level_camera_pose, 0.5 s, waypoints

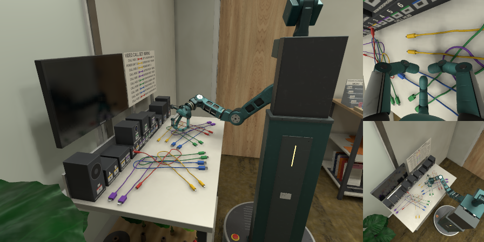R -39 484 1142, -44 82 -38, 62 58 52, 21, tips 0 -19 137, 17 10 136, -17 10 136. Base. Camera 535, 0 35 94, 100 1 0
R490621535456582462562558552021t500500500i500500500m500500500 B500500500

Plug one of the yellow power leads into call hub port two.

R480625528459581459558558557021t500499500
